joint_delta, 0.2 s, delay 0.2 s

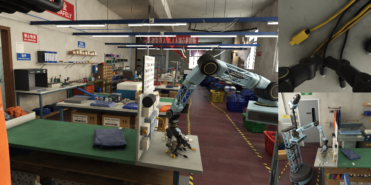R joints -42 66 -28 100 61 39 99, 628 263 34, -14 10 -99, -58 -81 0, 0, tips 0 -14 175, 30 122 159, 0 9 176, -30 123 158. Torso joints 708. Base. Camera 139 1655 702, 50 -85 -15, -86 -51 3

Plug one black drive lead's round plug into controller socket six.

R505503506499507497496500t500505499i500497502m500492497r500494505
